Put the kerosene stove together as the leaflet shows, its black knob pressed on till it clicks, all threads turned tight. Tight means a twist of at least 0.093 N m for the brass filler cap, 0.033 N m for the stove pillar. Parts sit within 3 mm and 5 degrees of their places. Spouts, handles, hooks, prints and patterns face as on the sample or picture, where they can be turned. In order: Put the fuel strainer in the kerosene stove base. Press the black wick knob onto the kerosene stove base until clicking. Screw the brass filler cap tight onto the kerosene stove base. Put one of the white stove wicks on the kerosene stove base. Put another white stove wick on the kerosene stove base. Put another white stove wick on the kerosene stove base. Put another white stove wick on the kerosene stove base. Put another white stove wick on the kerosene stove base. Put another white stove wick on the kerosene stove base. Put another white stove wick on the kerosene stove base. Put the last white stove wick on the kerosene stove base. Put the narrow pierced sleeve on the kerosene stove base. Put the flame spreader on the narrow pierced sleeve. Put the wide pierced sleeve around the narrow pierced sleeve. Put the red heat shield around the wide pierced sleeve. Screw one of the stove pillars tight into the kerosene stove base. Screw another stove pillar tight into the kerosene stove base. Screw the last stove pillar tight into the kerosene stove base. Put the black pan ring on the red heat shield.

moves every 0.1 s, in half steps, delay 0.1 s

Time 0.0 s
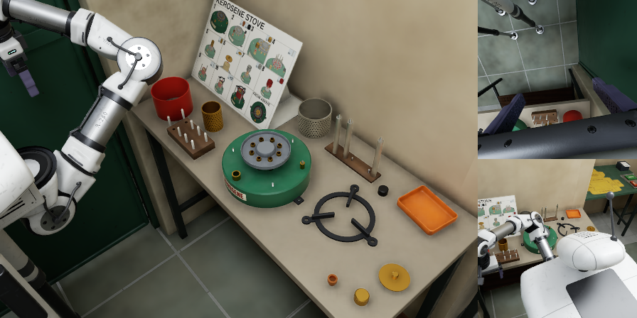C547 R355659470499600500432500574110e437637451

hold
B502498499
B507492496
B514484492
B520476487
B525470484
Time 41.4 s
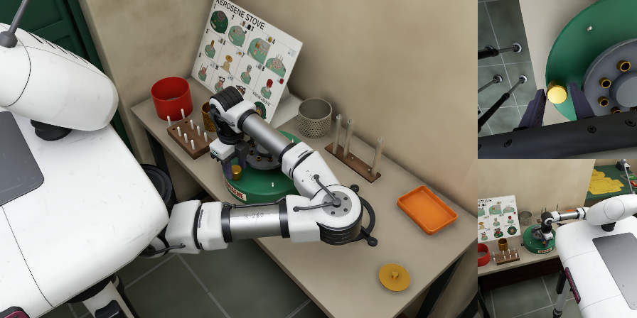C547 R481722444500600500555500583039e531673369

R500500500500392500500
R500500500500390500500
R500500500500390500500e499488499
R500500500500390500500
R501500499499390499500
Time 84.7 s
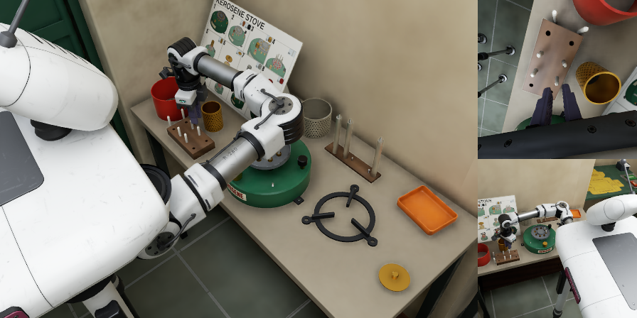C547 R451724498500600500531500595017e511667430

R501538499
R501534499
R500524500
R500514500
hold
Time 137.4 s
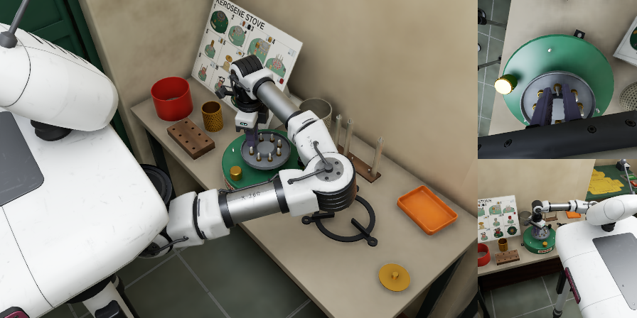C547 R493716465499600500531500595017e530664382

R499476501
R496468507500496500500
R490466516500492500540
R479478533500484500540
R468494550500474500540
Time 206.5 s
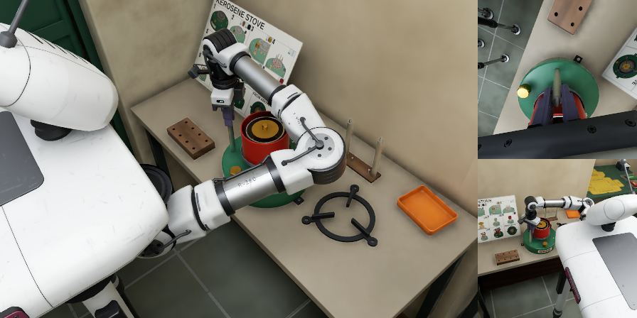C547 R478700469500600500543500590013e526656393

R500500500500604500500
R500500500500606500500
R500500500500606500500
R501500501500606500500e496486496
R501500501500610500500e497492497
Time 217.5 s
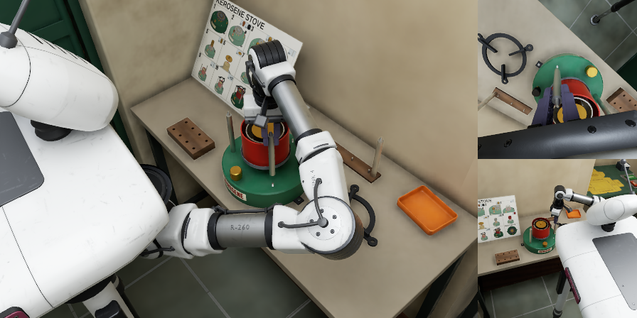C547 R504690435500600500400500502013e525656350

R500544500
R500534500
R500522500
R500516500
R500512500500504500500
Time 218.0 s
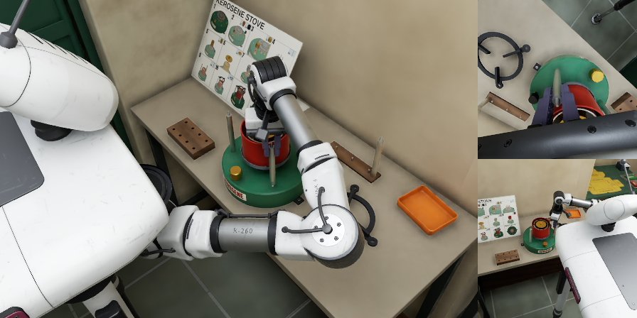C547 R504699436500600500400500502013e526660349

R500506500500526500500
R500502500500554500500e491474492
R500502500500580500500
R500502500500598500500
R500502500500606500500e480450489
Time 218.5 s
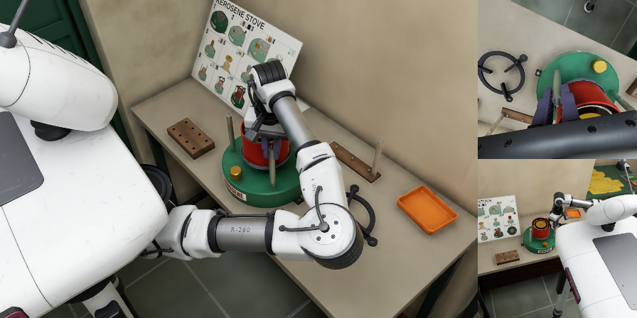C547 R504700436500600501411500547013e523653347

R500502500500608500500
R500502500500608500500e490478496
R500504500499608501500e499496499
R500504500499608501500e503504503
R500504500500608500500e504508501
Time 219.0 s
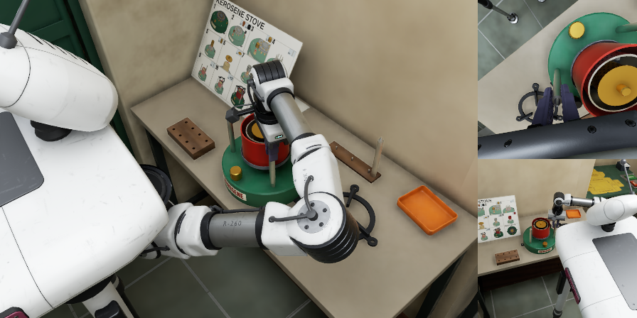C547 R504700436500600500493500600013e521647346

R500504500500608500500e500502500
R500504500500608500500e499498499
R500504500500608500500e499498499
R500504500501606501500e503508500
R500504500501606501500e499498499
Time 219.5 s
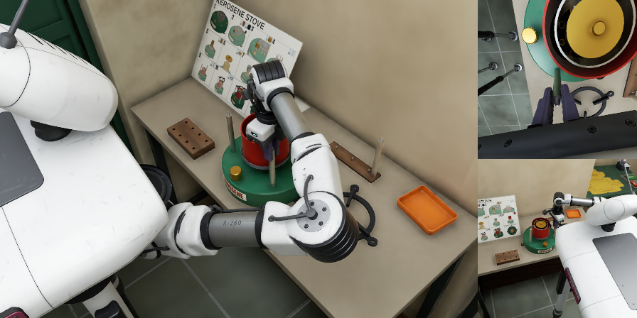C547 R504700436500600500581500559013e521647346

R500504500500608500500e501502501
R500504500500608500500e500502500
R501504501500608500500e503506500
R500504500500608500500e504510501
R500504500500608500500e501504499
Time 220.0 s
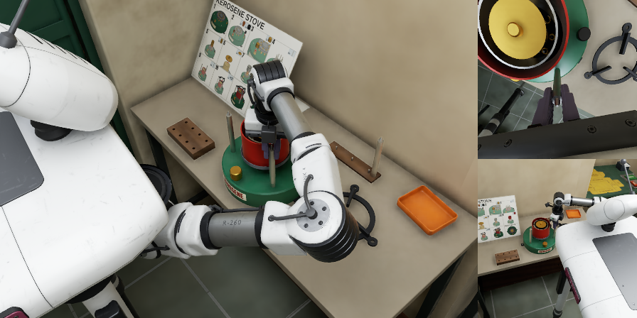C547 R504700436500600500593500463013e521648346

R500504500500608500500e499500499
R500504500500608500500e499498499
R501504501500606500500e504508499
R501504501500606500500e499496499
R500504500500608500500e500500500
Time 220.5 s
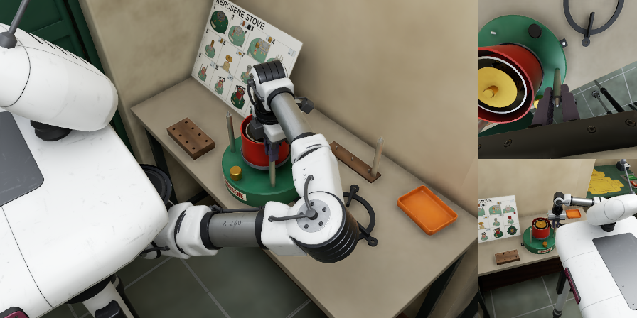C547 R504700436499600500509500400013e521647346

R500504500500608500500e501504499
R501504501500608500500e503506500
R500504500500606500500
R500504500500590500500e487472496
R500504500500568500500
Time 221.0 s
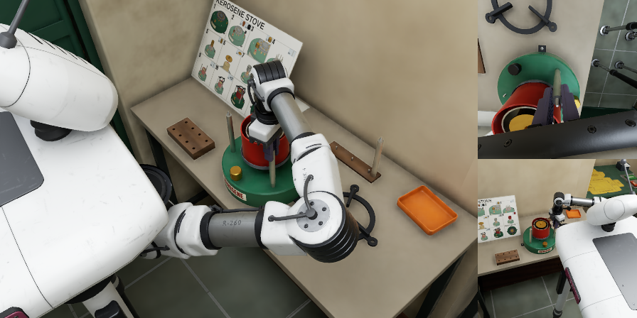C547 R504700436500600501423500436013e519644346

R500504500500538500500
R500504500500514500500
hold
hold
R500502500500498500510
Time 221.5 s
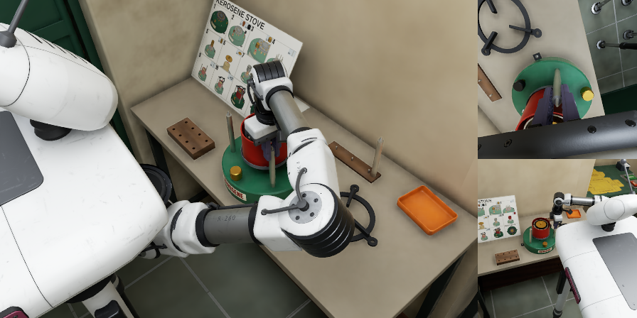C547 R504700436500600501413500450013e518641345

R501502501500494500508
R501502501500472500500
R501502501500444500500
R500502500500416500500e520544505
R500500500500398500500
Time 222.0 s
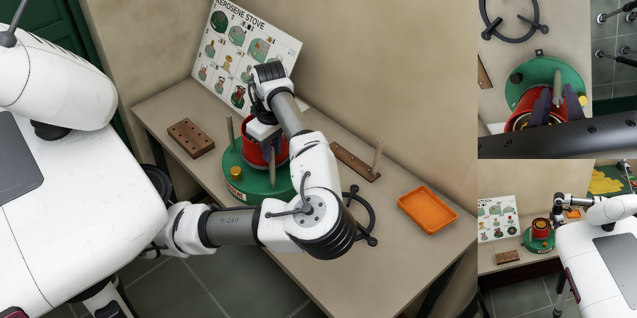C547 R504700436499600500438500422021e521647346

R500500500500392500500
R500500500501392499500e520552511
R500500500501390499500
R500500500500390500500e506516506
R499500501500392500500e500498503
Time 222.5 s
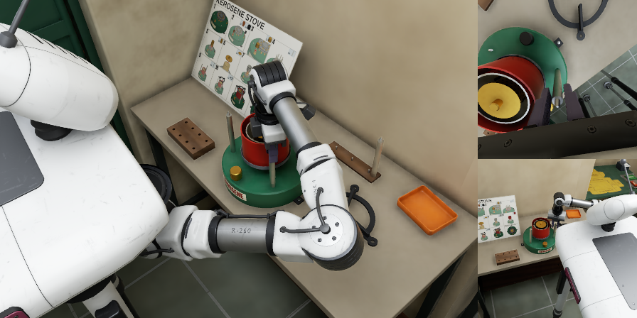C547 R505700436499600501535501406021e525658348

R500500500500392500500e497492500
R500500500500390500500e500500500
R500500500500390500500e500500500
R500500500500390500500e501504501
R500500500500392500500e500498500
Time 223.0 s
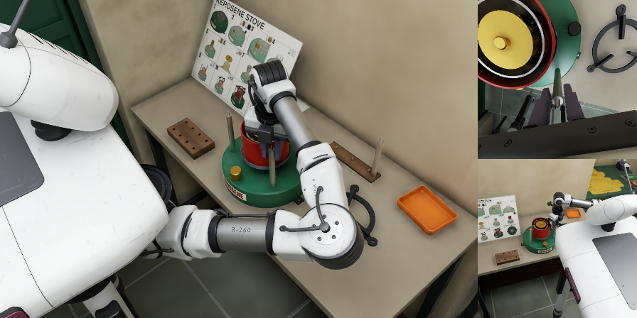C547 R504700436499600500600501491021e525658348

R500500500500392500500e501504501
R500500500501390499500e499498499
R500500500500390500500e501504499
R500500500500390500500e500500500
R500500500500390500500e501504501
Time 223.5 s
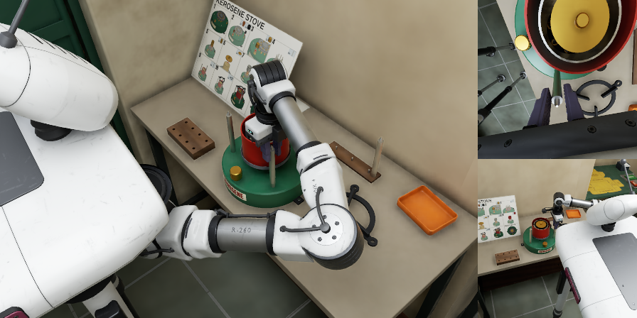C547 R504700436500600500567500574021e525658348

R500500500500392500500e499496499
R500500500500392500500e497492497
R500500500500390500500e499496499
R500500500500390500500e500500500
R500500500500390500500e500502503
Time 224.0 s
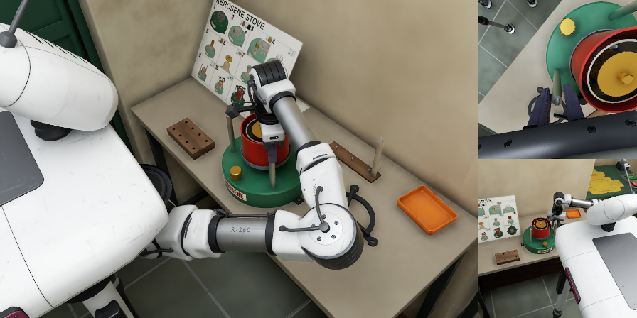C547 R504700436500600501462499593021e525657348

R500500500500390500500e500500500
R500500500500392500500e501504501
R500500500500392500500
R500500500500394500500e512536511
R501500501500408500500
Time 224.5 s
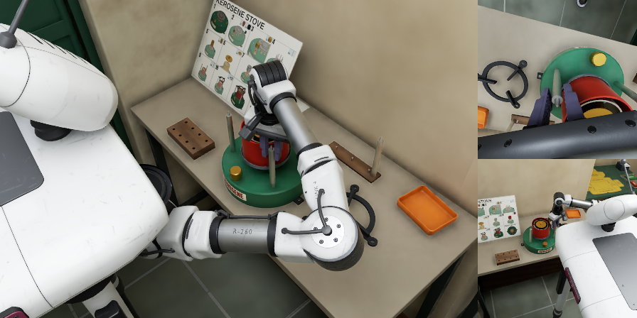C547 R504700436499600501402499518021e526662349

R500500500499430499500
R500500500500460500500
R500500500500486500500
hold
R500500500500500500486
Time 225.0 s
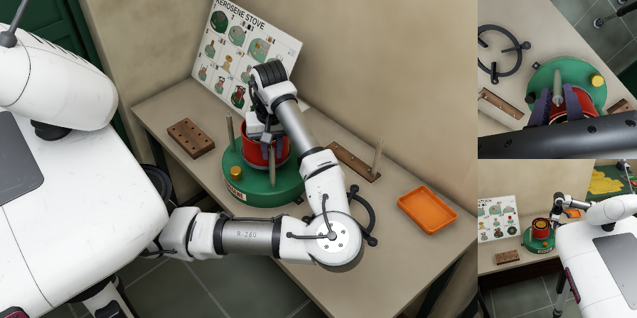C547 R504700436499600500400499493021e527666351

hold
hold
hold
hold
hold
R500500500500506500500
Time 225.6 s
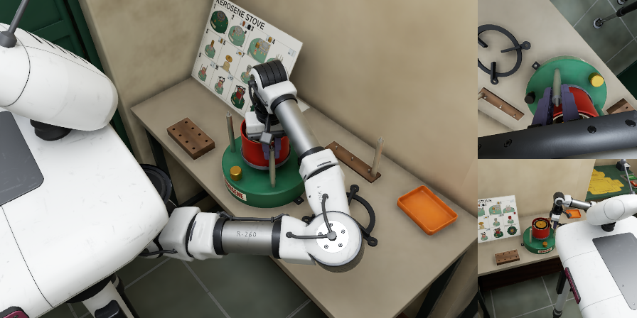C547 R504700436499600500400499493013e527666351

R500500500500528500500
R500500500500556500500
R500500500500584500500
R500502500500602500500e484452488
R500502500500608500500
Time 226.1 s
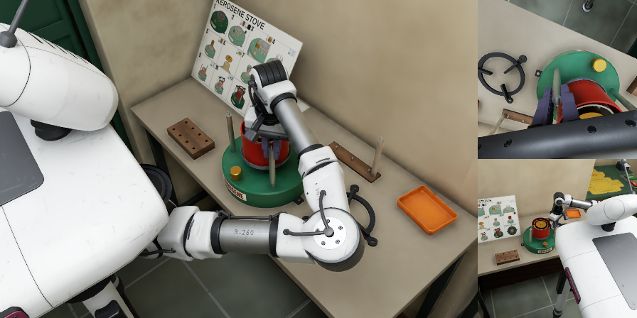C547 R504700436499600501419499559013e525659348

R500502500500610500500
R500502500500612500500
R500502500500612500500
R500502500499610501500e491478497
R500502500499610501500e496490501
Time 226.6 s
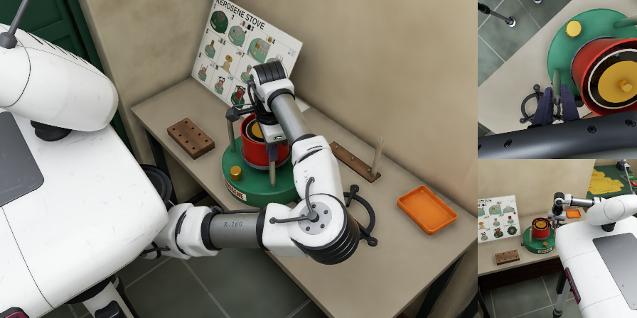C547 R505700436500600501499499600013e521648346

R499502501499612501500e500498503
R499502501499612501500e504506501
R499502501499610501500e503502500
R499502501500610500500e504508501
R499502501501612501500e501504501
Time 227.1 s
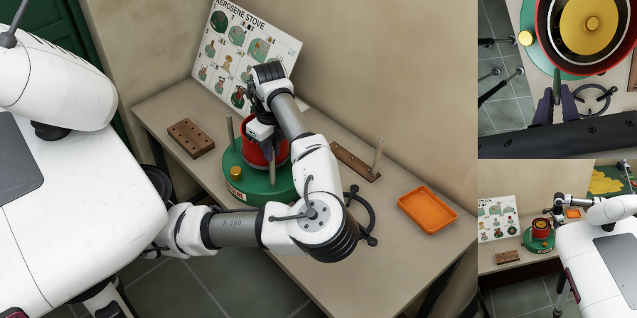C547 R504700435500600500586500551013e521647346

R500502503501612501500e501504501
R500502503501612501500e499498499
R500502503501612501500e500502500
R500502503501612501500e503506500
R500502503501610501500e501504499
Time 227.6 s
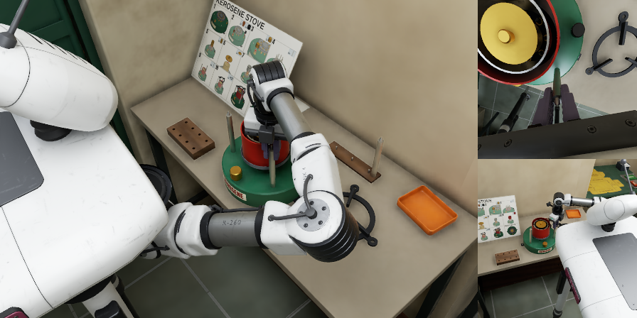C547 R504700435500600500587500451013e521647346

R500502503501610501500e503510500
R501502501501612501500e501506499
R501502501503612500500e501506499
R501502501501612499500e499498499
R501502501500610500500e500500500
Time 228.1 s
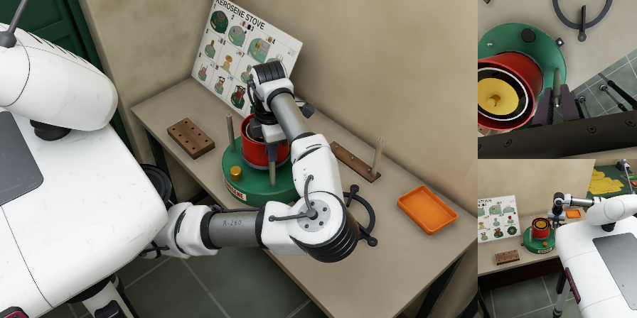C547 R504700436500600500491500400013e521647346

R501502501500610500500e503506497
R501502501501612499500e499500499
R501502501500610500500
R503502500500594500500
R501502499500572500500e484468496
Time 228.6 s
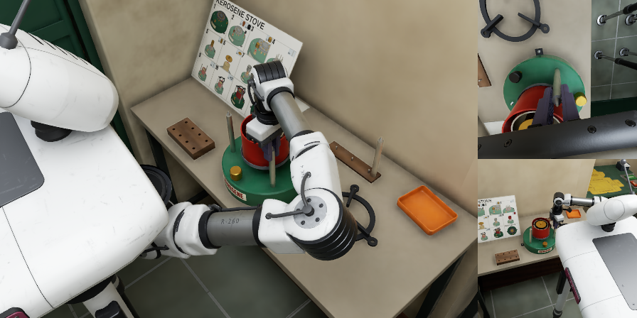C547 R504700436499600501417500444013e518642346

R501502499500540500500
hold
hold
R500502500500500500510
R500502500500500500509
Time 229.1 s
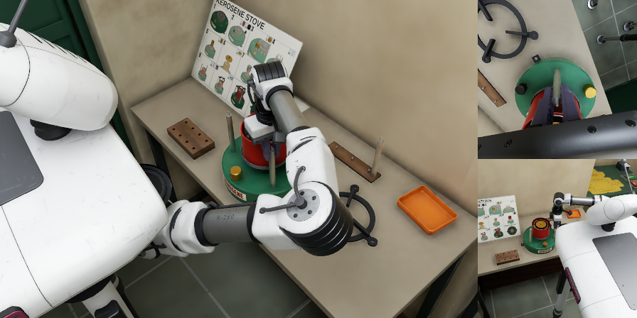C547 R504700436499600501408500460013e517640345

R501502499500498500500
hold
R500500500500494500500
R500500500500472500500
R501500501500444500500
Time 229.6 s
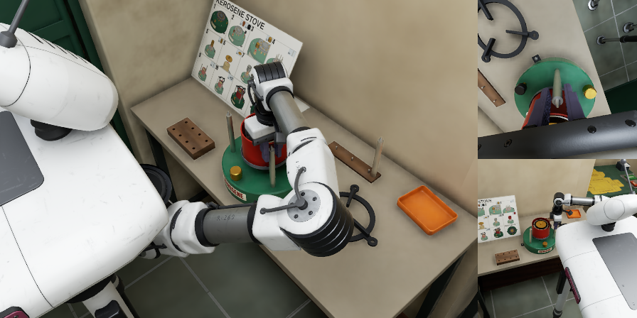C547 R504701435499600500412500452022e518641345

R501500501500416500500e521544507
R499500501500398500500
R499500501501392499500
R500500500501390499500e520552511
R500500500500388500500
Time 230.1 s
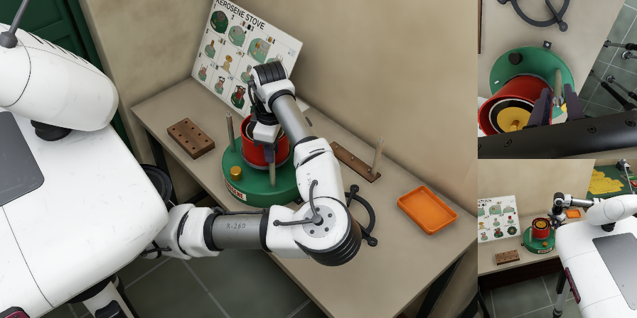C547 R504700436500600501485501401022e524654347

R500500500500388500500e507520507
R500500500499390499500e504508501
R500500500499390499500e500496500
R500502500500388500500e501504501
R500500500500388500500e500498494
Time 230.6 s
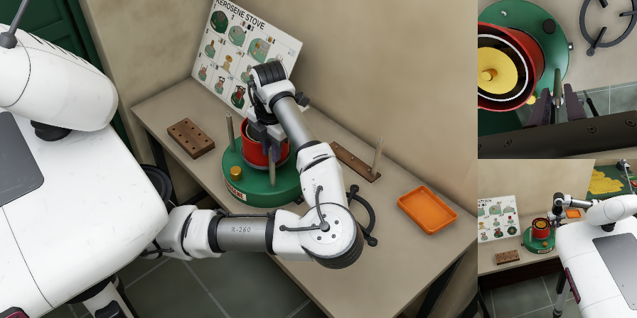C547 R504701436500600500578500437022e525658348

R500500500500388500500e501504499
R500500500500390500500e499498499
R500500500500390500500e501506501
R500500500500388500500e500498497
R500500500500388500500e501504501
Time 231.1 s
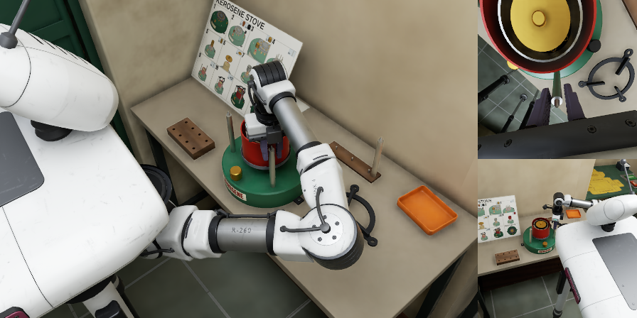C547 R504701436500600500593500536022e525658348

R500500500500390500500e499496499
R500500500500390500500e499498499
R500500500500388500500e497492497
R500500500500388500500e500502500
R500500500500390500500e500500500
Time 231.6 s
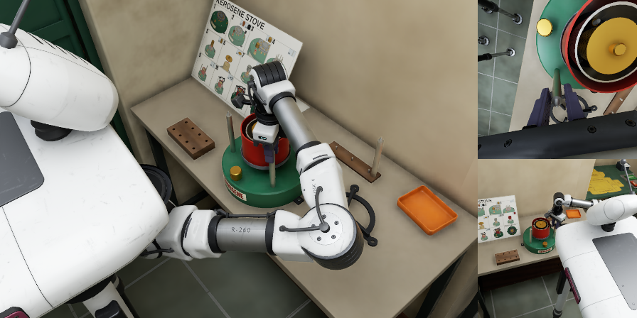C547 R504700436500600501516499599022e525657348

R500500500500390500500e501504501
R500500500500388500500e500498500
R500500500500388500500e501504501
R500500500500388500500e499496499
R500500500500388500500
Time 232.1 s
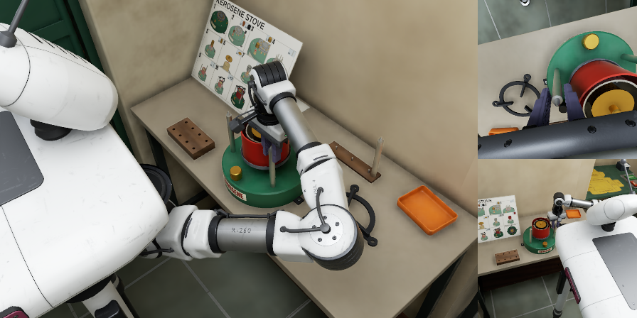C547 R504700436500600501417499555022e525658348

R500500500500392500500
R500500500500408500500
R500500500499430499500
R500500500499460499500
R500500500500486500500
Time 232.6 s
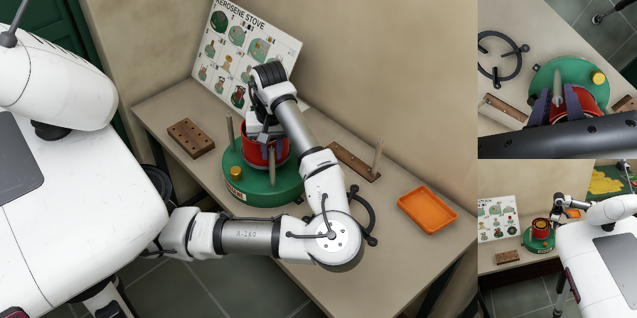C547 R504700436500600500400500495022e527665351

hold
R500500500500500500485
hold
hold
hold
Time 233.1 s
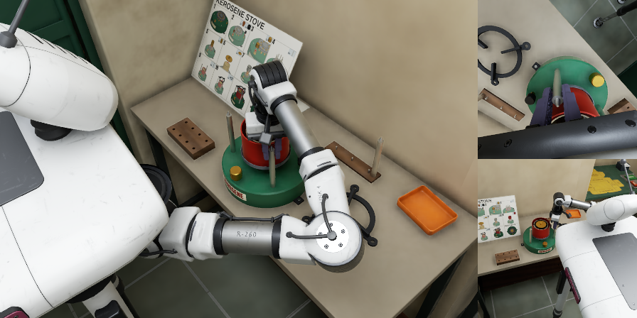C547 R504700436499600500400499494014e527666351

R500500500500506500500
R500500500500528500500
R500500500500556500500
R500500500500584500500e488460486
R500500500500602500500
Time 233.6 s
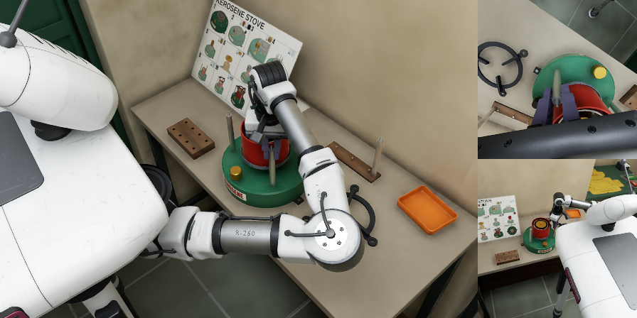C547 R504700436499600500409499542014e526661349

R500500500500608500500
R500500500500610500500
R500500500500612500500e479448488
R500500500500612500500
R500500500500612500500e491480497
